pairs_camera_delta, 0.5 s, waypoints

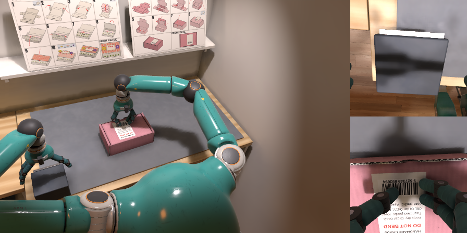R -245 25 1270, -11 70 70, 87 -27 41, 27, tips 0 -22 146, 12 22 147, -12 22 146. L -482 208 997, -13 71 69, 88 -24 41, 126, tips 0 83 141, 12 -82 143, -12 -82 142. Base. Camera 1024, 13 -71 -69

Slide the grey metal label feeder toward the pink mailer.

R: position x=-6 y=-5 z=+10 rotation rx=+0.3 ry=+0.4 rz=+0.2 grip=+3 thumb thumb_x=+0 thumb_y=-3 thumb_z=+0 index index_x=+0 index_y=+0 index_z=+0 middle middle_x=+0 middle_y=+0 middle_z=+0 | L: position x=+0 y=+0 z=+0 rotation rx=+0.0 ry=-0.1 rz=-0.2 thumb thumb_x=+0 thumb_y=+1 thumb_z=+0 index index_x=+0 index_y=+0 index_z=+0 middle middle_x=+0 middle_y=+0 middle_z=+0 | base forward=+0 left=+0 turn_left=+0.0
